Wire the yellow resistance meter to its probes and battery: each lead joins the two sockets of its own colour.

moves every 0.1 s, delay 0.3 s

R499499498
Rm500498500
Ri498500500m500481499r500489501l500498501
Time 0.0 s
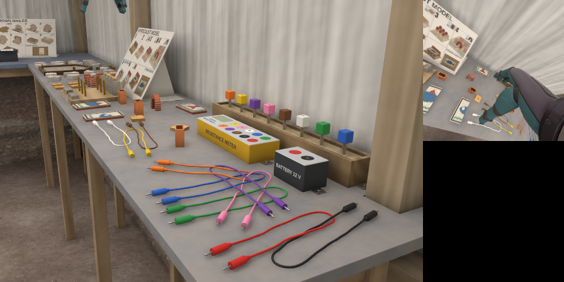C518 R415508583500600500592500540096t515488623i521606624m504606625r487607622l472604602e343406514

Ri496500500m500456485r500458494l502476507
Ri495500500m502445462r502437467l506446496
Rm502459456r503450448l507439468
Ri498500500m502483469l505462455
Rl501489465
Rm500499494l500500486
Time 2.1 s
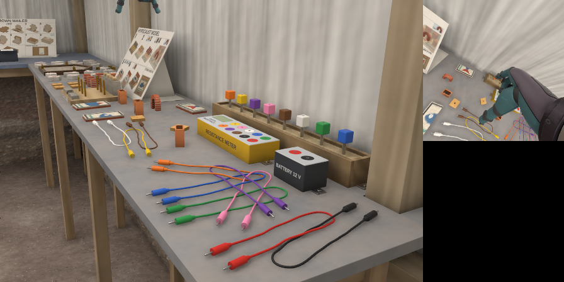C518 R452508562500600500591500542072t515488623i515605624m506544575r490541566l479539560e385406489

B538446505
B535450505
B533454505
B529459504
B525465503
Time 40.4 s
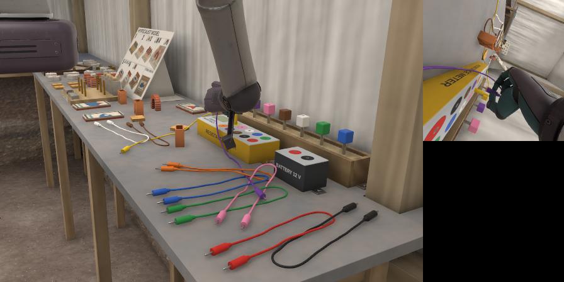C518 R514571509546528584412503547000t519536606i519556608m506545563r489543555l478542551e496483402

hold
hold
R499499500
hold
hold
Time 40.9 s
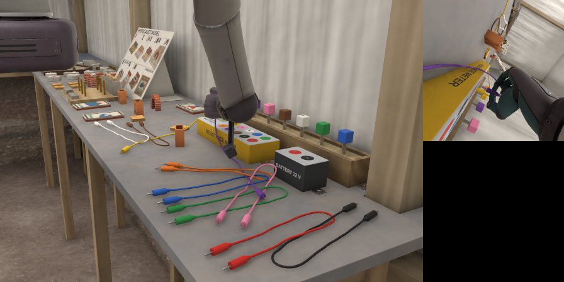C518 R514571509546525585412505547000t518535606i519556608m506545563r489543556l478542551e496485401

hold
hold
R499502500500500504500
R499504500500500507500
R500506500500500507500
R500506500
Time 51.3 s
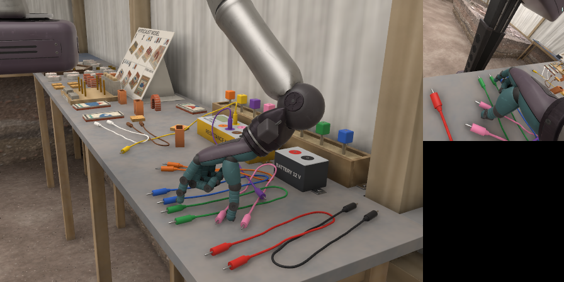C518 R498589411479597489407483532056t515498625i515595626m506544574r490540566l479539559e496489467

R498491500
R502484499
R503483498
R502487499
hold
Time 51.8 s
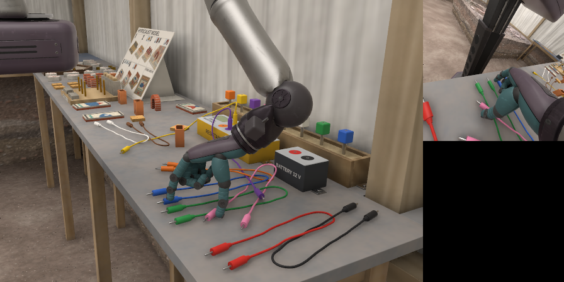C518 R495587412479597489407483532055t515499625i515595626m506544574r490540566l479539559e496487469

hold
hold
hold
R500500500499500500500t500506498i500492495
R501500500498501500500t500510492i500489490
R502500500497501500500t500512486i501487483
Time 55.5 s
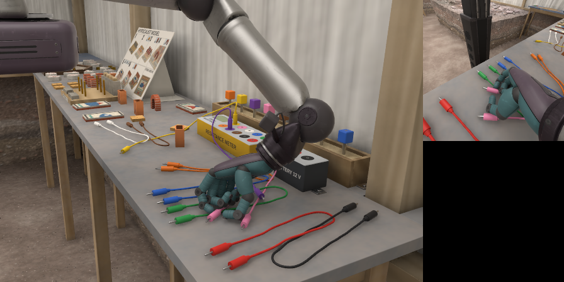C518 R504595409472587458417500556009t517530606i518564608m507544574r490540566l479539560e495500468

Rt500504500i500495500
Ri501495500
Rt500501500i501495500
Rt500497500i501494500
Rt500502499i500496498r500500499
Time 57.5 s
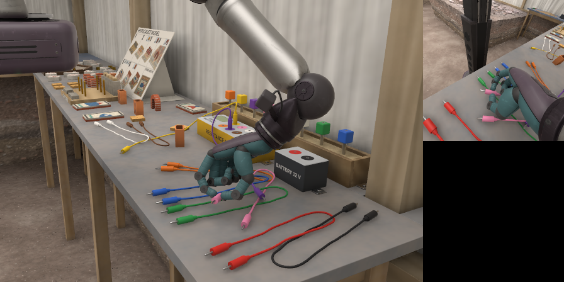C518 R504586409477590464417500556001t518534607i523555609m507544564r490541558l479540552e495491469

hold
hold
hold
R500487504505499497500t504512493i494490492r500501499
R501473510510499495500
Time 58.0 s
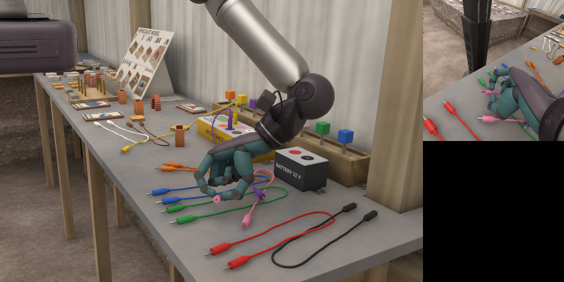C518 R504586409476590464417500556000t517534607i527554608m507545563r490542556l478541551e495491469

R503456521516499492500
R503445531520499491500
R505440541522499489500t505512493i498489493
R506439548523499489500t505514491i498488492
R506441552523499489500t500511494i500491495
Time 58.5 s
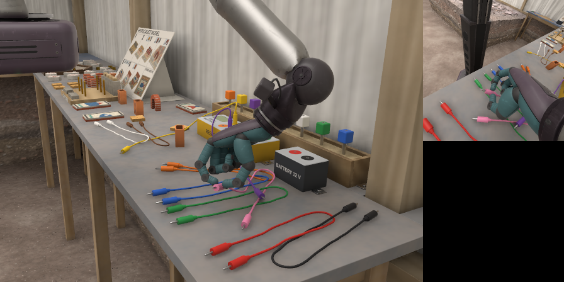C518 R505577413482595475416499555001t517534607i523555608m507545563r490543556l478541551e494478471

R507444554524500490500t500513493i501489494
R506455549521500491500t498501502i499501503m499498512r500497510l501498509
R504473532t498502502
Rt499502501i499501501
Rt501509495i501491495m500501501r500500501l500500501
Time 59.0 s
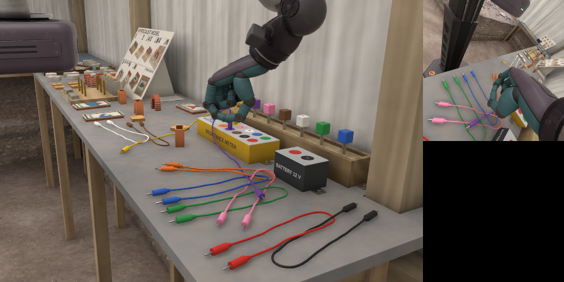C518 R509553435498600508415494553000t519540605i520550606m507545563r490543556l478541551e486453473

R499499500501500500500i502490494m501500497r500500497l501500497
Rt501503498i501495498
Rt501501499i500499499m500500497r500500497
R499498498498499501500t501501499i500500499m500500498l500500498
R499494493494497502500t500497499i499504500m499500500r500501500l501500500
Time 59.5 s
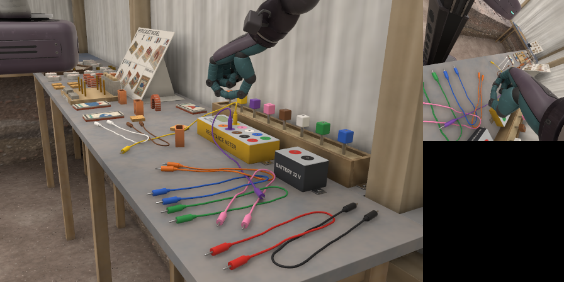C518 R510548441501599516415493552000t517541606i520550607m506543572r490540564l479539558e484449473

R499491486488494505500t500492500i499510500m500500503r500500502l500500502
R499489476480490508500t500489500i498513500m500500502r500501504l500500502
R499491466474488510500m500500502l500500502
R499498455469486511500t500496500m500500502r500500502l500500502
R499511449469486510500
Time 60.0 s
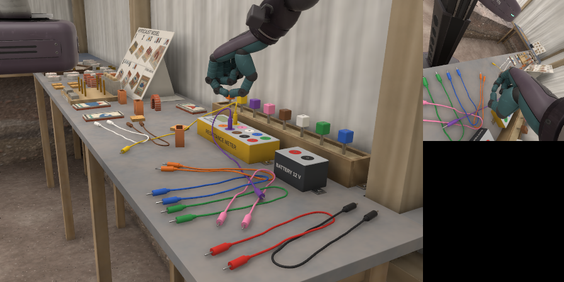C518 R509547438497600508413494549000t517535606i519557607m506543572r490540563l479539557e483451476

R499534453474489508500
R499554463481492505500
R498569474488495503500
R498575481492496501500
R498576486493497501500
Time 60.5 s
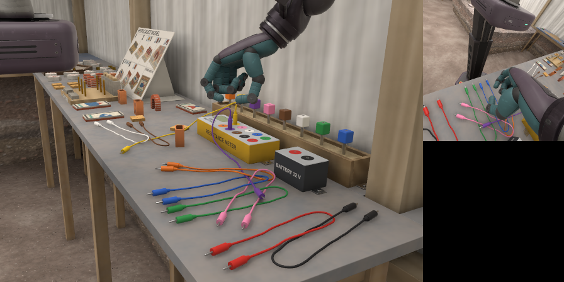C518 R509551419486594468406498535010t518529606i518565607m506543574r490540566l479539560e486467481

R498571489493497501500
R499560493494497501500
R499545495495498500500
R499526498
R499512499
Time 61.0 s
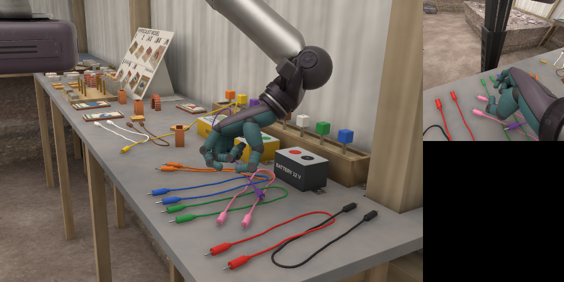C518 R509583411485588454404499529010t518529606i518565607m506543574r490540566l479539560e491490478

hold
hold
hold
R496504492500499500500
R494510485500498500500
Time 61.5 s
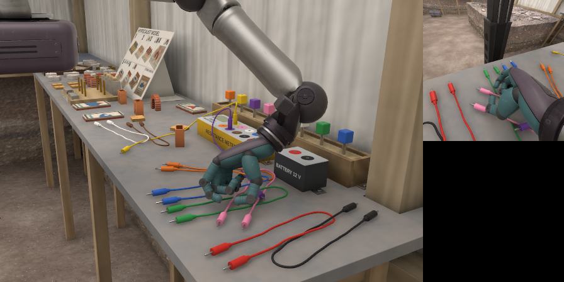C518 R509590411486587452404500529010t518529606i518565607m506543574r490540566l479539560e491496478

R493516483
R495517487501498500500
R497513493
hold
Rt497500501
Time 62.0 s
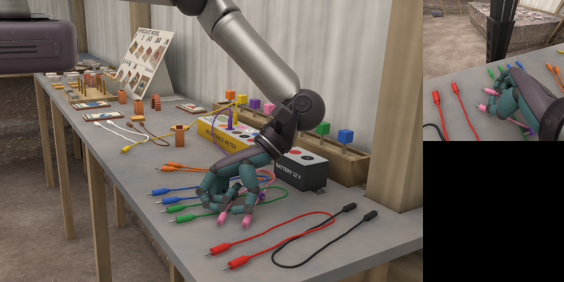C518 R507594406487587452404500527010t518529606i518565607m506543574r490540566l479539560e491499475

hold
Rt494500501
hold
R499502501t493500500
R501495504501500503500t492500500
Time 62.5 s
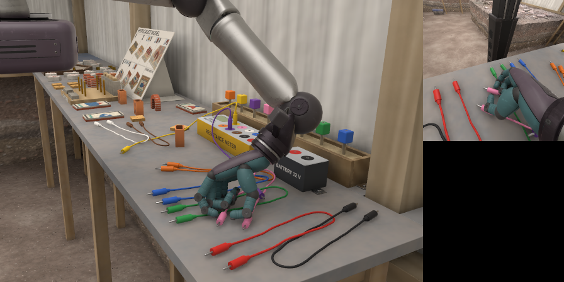C518 R507594406489587452403502526010t521529606i518565607m506543574r490540566l479539560e491499476

R503491508501501504500t492501500
R505490514t493501500
R505493514500501503500
Rt502500500
Rt505499500
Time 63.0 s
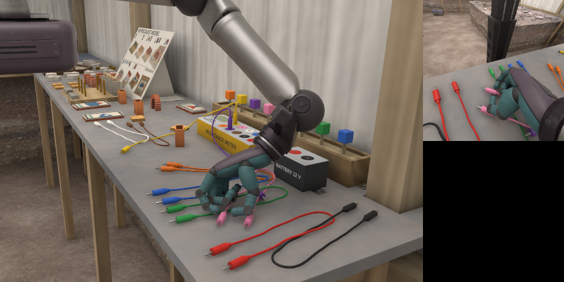C518 R508593408486587452404500527009t514530606i518565607m506543574r490540566l479539560e491498476

R499499501
hold
hold
R497503493500500499500
R494506486
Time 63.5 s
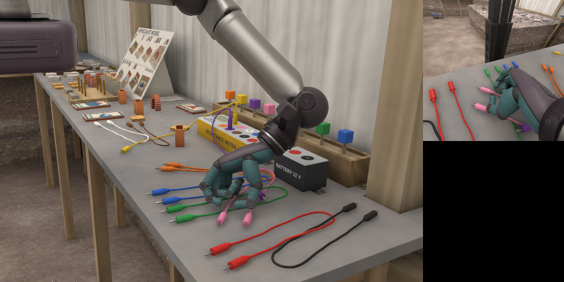C518 R509592411485586452404498527010t517529606i518565607m506543574r490540566l479539560e491498477

R493511484500499498500
R494513488
R497511494
R498509497500500500500
Rt497500501
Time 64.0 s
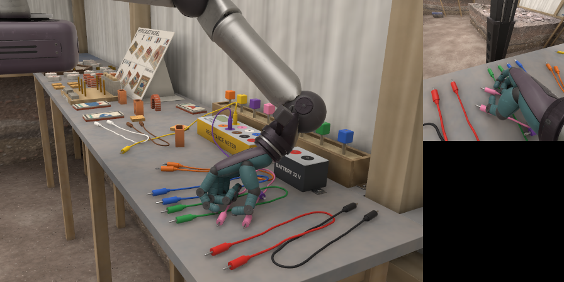C518 R507594407487587452404500527010t519529606i518565607m506543574r490540566l479539560e491499476

Rt496500501
Rt495500501
Rt495499501
R499503499t494499501
R500496501501501503500t494499501
R502492505501501504500t494499501
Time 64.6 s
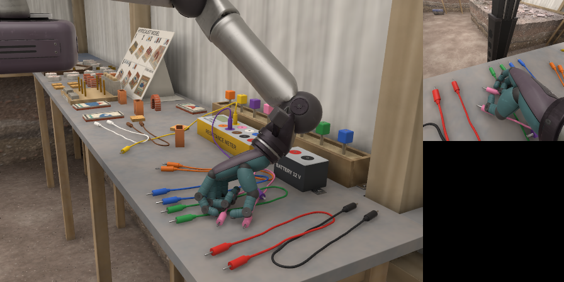C518 R507594406489587451404502526009t520530606i518565607m506543574r490540566l479539560e491499476

R505491511501501504500t494499501
R504493512
Rt501500500
R500498504t504500499
R500499501
hold
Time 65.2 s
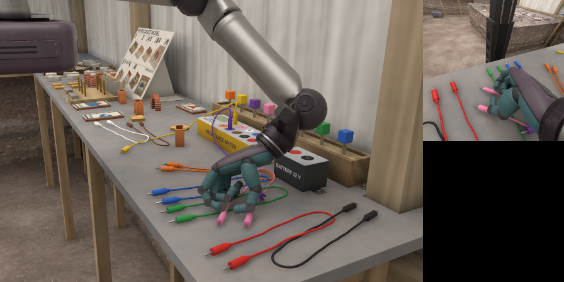C518 R509592410485587452404499527010t514529607i518565607m506543574r490540566l479539560e491498476

hold
hold
hold
hold
R499500499
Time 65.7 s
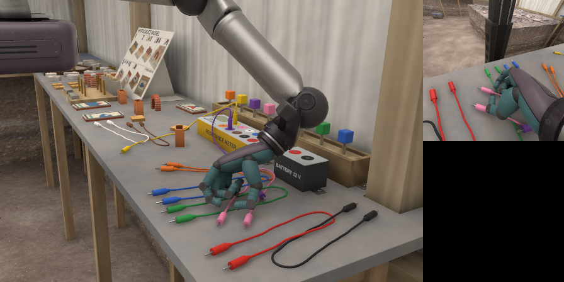C518 R509592410485586452404498527010t517529606i518565607m506543574r490540566l479539560e491498477

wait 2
R497504493
R494507487500500499500
R494511486
R495513490
R497511495500499499500
hold
Rt496500501
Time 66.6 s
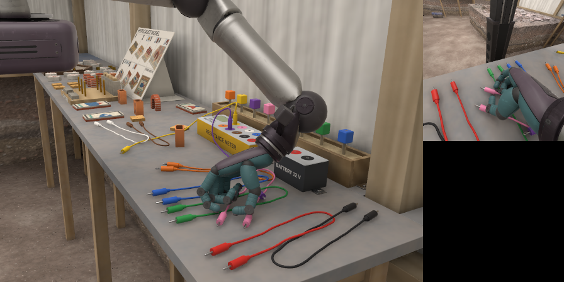C518 R507594406486586452404499527010t519529606i518565607m506543574r490540566l479539560e491499475

Rt495500501
Rt494500501
Rt493500501
Rt492500501
Rt491500501
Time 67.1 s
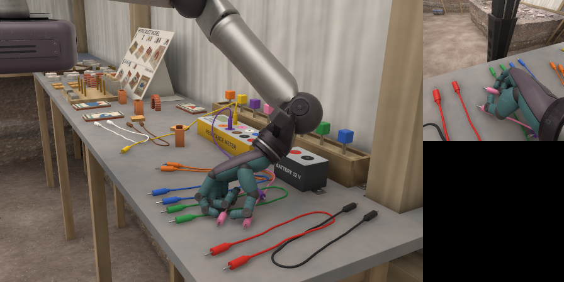C518 R507594406489586451404502526010t521530606i518565607m506543574r490540566l479539560e491499476

Rt491500501
Rt491500500
Rt490500500
hold
Rt490500500
R503502500t490500500
R508495501502501504500
R517493503502502504500t490499500
R524494503501504504500
R527496503501504503500t498499500
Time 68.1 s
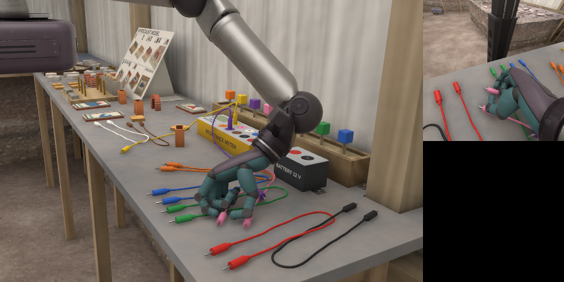C518 R508594406488587451404502527009t517530606i518565607m506543574r490540566l479539560e491499475

R527498503500504502500t503499500
R520498503t507500500
R511499502500502501500t507500500
hold
hold
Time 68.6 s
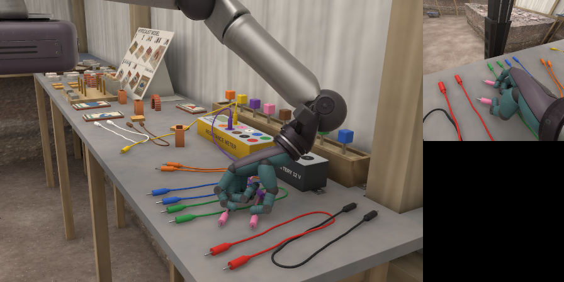C518 R517592407483587453405498532010t511529606i518565607m506543574r490540566l479539560e495501467

hold
hold
R498502495500493499500
R497505490500488498500
R497510489500486498500
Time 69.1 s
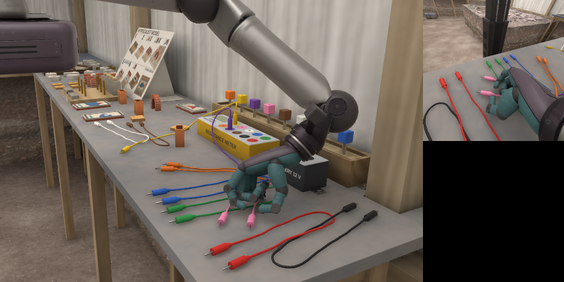C518 R519592408481587454406497533010t517529606i518565607m506543574r490540566l479539560e495501466

R497513491500489498500
R498510494
R499506497
hold
Rt500500501
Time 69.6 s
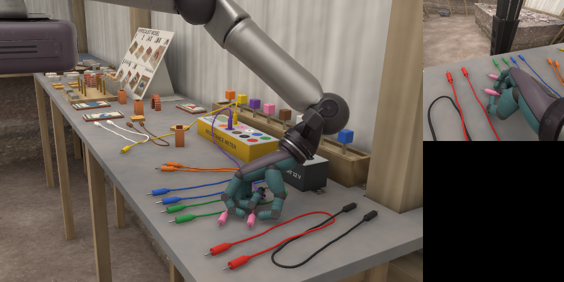C518 R519596404490587451402500519010t517529606i518565607m506543574r490540566l479539560e493503470

Ri500499501
hold
Rt500504501i500495501
Ri500495500
Ri500495500
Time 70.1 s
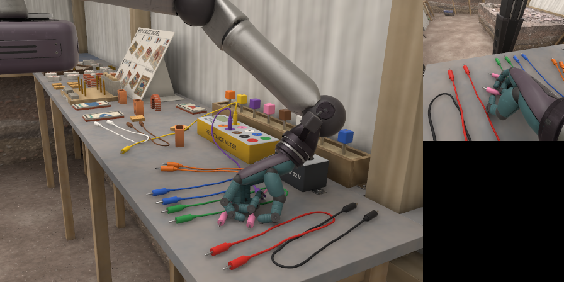C518 R519596404491587451402500518009t518530606i518565607m506543574r490540566l479539560e493503470

Rt500502500i501495500
Rt499502500i500495500
Rt499498500i500495500
Rt499502499i500497499
Rt501511494i502490494m500500498r500500498l500500498
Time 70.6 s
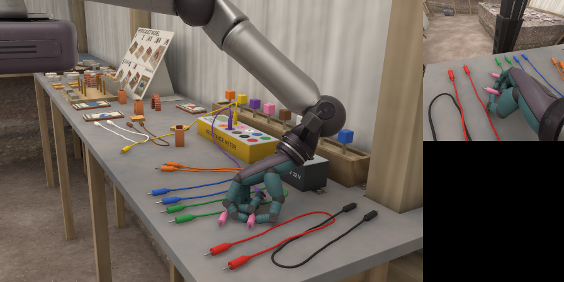C518 R519596404491587451402500518002t518534606i518558607m506543574r490540566l479539560e493503470

Rt502519490i504484489m500500497r500500497
Rt502520488i504482488m500500497l501500497
R499497499t502520489m500500497r500500497
R499490499m500500497r500500497l501501497
R499482499503500499500i504481488m500500497r500500497
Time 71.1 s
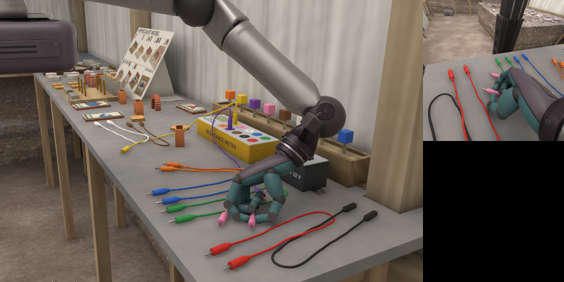C518 R519596404491587451402500518000t518535605i519556606m506543572r490540564l479539558e493503470

R499474500507500498500t501516491i503484490m500500497r500500497l500500498
R499476500508500498500t501511494i502488493m500500497r500500497l500500498
R499484500t501509496i502491495m500500497l500500498
Rm500500497r500501498l500501498
R499498500501500500500l500501498
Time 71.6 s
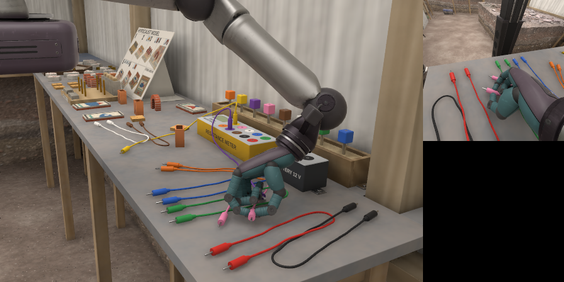C518 R519589404492590456402500518000t518536606i520556608m506543567r490540559l479540554e494496471

hold
Rt502509495m500501499r499501499l500501499
hold
hold
Rm500501499r500502499
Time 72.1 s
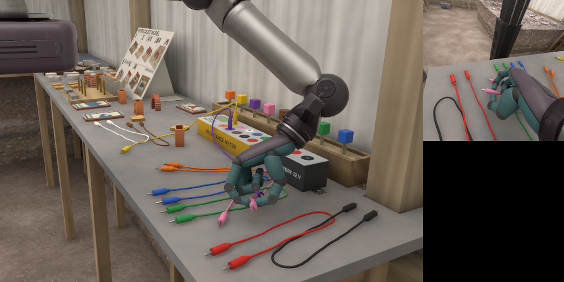C518 R519588405493591459402500518000t517535606i521556608m506544564r490541557l478541551e494495471

hold
R499495501502500500500
R499484505506502499500
R500469512512503499500
R500454523518505498500
R500443534523506498500t502510495
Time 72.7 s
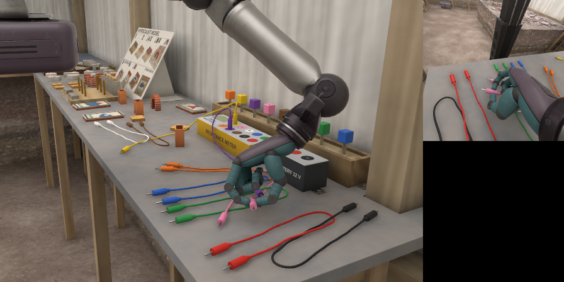C518 R519586405493592461402500518000t518535606i521556608m506545562r490543556l478542551e494493471

R499439544525507497500t503512493i500489493
R499438550525508497500t503515492i500487492
R499440554525508496500t503517490i501485491
R500443557525508496500t503518488i503484489
R500449562525508495500t503520487i503481487
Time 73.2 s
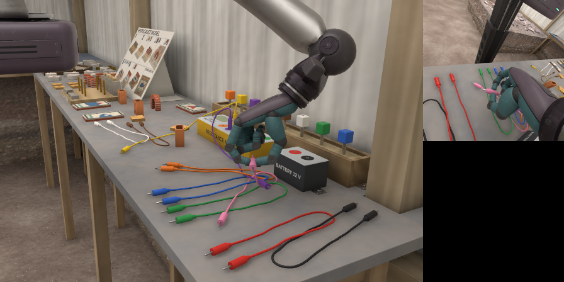C518 R519565420494599490403497526000t518535606i519556608m506545562r490543556l478542551e493470471

R500458567526509495500
R499471573527510494500
R499482576527510493500
R500490579527510493500
R500495580526510492500
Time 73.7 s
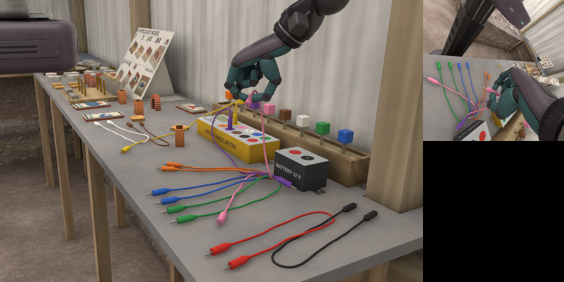C518 R519545448502597526407492536000t519536606i519556608m506545562r490543556l478542551e486449470

R500500579526510492500
R499506578525511491500
R499517576525511491500
R499528572523511491500
R499540565522511491500
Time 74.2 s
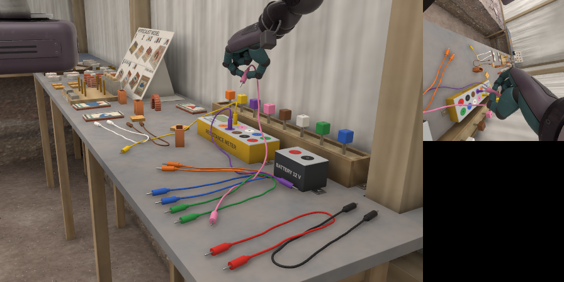C518 R520542479516582555411488544000t519536606i519556608m506545562r490543556l478542551e481443472

R499546554519510491500
R499547535516508492500
R499540518512506494500
R499527506t501520487i504480486
hold
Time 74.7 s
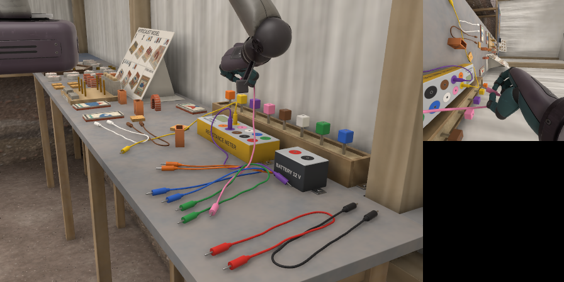C518 R520554508534558574416483552000t519536606i519556608m506545562r490543556l478542551e486454474

Rt500516491i503484490
R499501499500500499500t500512494i502488493m500501499r500501499l500501499
Rt500510495i502490494
Ri501489494
Rm500499501
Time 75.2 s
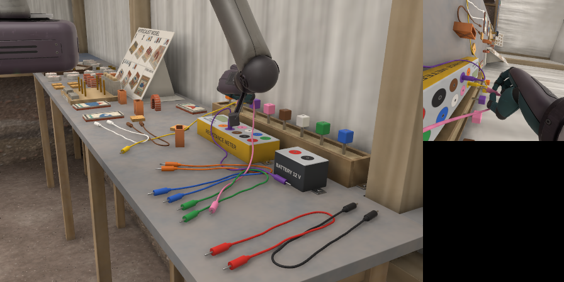C518 R521563511539551577418482554000t518536606i519556608m506545562r490543556l478542551e489460473

hold
hold
R501509502502501494500
R503518504503501488500
R504525506504501484500
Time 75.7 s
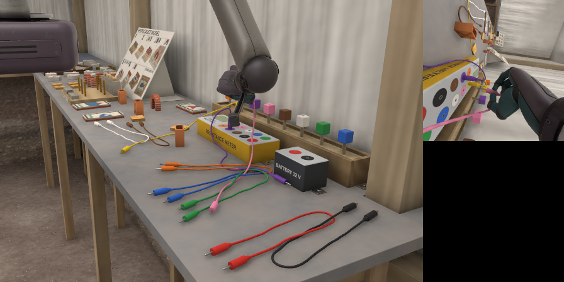C518 R521563511539551577417483554000t518536606i519556608m506545562r490544555l478543550e489460474

R504525506504501483500e505526504
R502518504503501488500e503520504
R500510502
hold
hold
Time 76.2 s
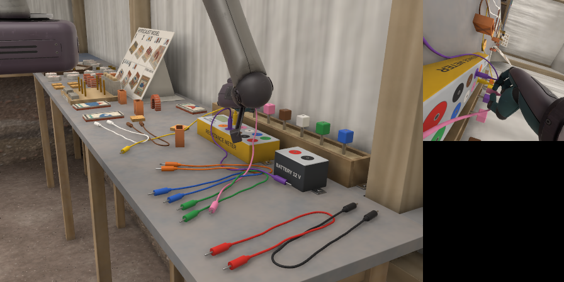C518 R522571513548539578416495554000t518536606i519556608m506545562r490544555l478543550e491468475

hold
R500503500
R500507500499500500500
R500510500
R500511499
R499508499
